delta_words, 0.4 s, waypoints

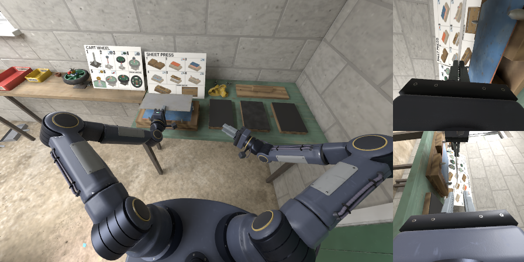R 147 579 456, -77 0 64, 0 -100 0, 22. L -185 580 601, 8 11 99, 0 99 -11, 3. Base. Camera 720, 0 80 60, 100 0 0

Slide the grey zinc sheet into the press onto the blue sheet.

R right 0 L right 1 down 36 tipaway 0 close 3
